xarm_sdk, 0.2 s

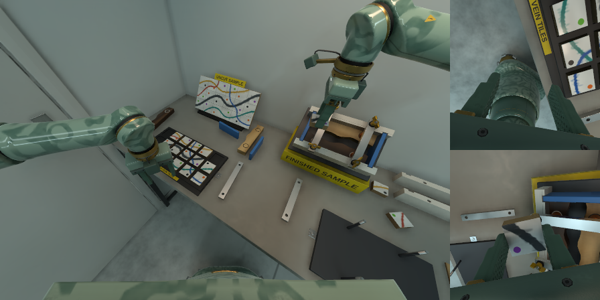R 490 -280 263, 0 0 -100, 89 -45 0, 45. L 396 207 103, -1 0 -100, 40 -92 0, 64. Base. Head 0 49. Camera 137 -1 531, 65 0 -76, -1 -100 0
right.set_servo_cartesian([489.9, -280.2, 262.7, 179.9, 0.2, 63.4])
right.set_gripper_position(347)
left.set_servo_cartesian([395.7, 206.6, 102.6, -179.9, 0.5, 23.5])
left.set_gripper_position(493)
base.move(0.0, 0.0, 0.0)
head.move(-0.3, 49.1)

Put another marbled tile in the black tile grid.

right.set_servo_cartesian([499.8, -215.3, 251.2, 180.1, -0.3, 61.9])
right.set_gripper_position(270)
left.set_servo_cartesian([395.6, 206.6, 102.7, -179.9, 0.5, 23.5])
base.move(0.2, 0.1, 0.0)
